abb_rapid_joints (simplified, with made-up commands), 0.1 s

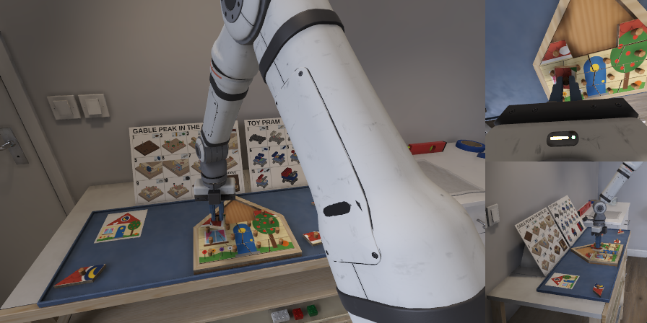R joints -17 37 108 0 35 25, 552 151 90, 0 0 -100, -14 -99 0, 11. Torso joints 530. Camera 22 165 548, 87 -15 -47, -17 -98 -1
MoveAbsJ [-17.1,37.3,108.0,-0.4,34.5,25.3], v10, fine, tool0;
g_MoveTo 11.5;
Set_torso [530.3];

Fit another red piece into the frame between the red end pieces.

MoveAbsJ [-12.9,38.1,106.2,-0.4,35.7,48.4], v300, fine, tool0;
g_MoveTo 0.5;
